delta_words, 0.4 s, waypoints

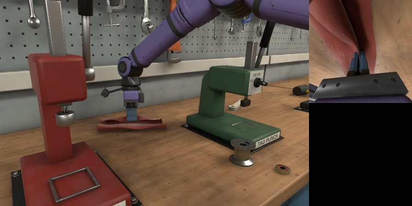R -88 271 773, 1 99 -15, -9 15 99, 3. Camera 1177, 0 27 96, 100 0 0

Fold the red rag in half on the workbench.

R right 0 tipaway 0 open 43
